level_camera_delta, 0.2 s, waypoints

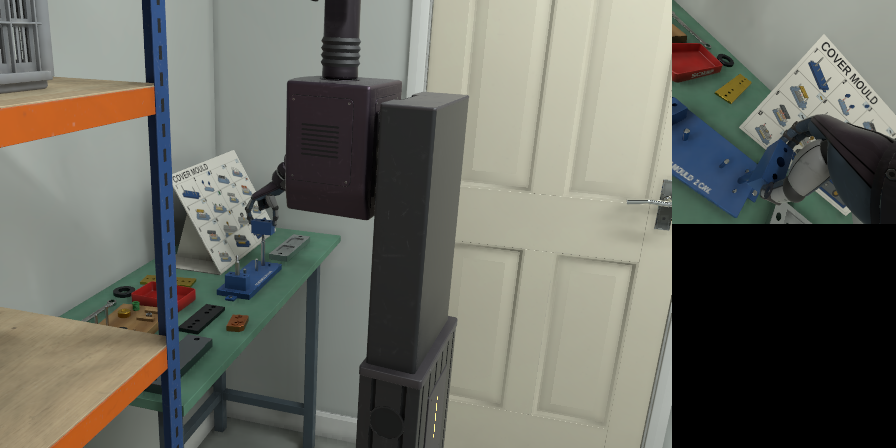R -183 517 1680, 0 100 0, -96 0 28, 53, tips 13 6 104, 20 71 105, 6 71 105, -8 35 48, -18 34 44. Base. Camera 663, 1 30 96, 100 -4 0

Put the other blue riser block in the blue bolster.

R500500500500500500485t501521497i499490499m500488498r500500500l500500500 B500500500
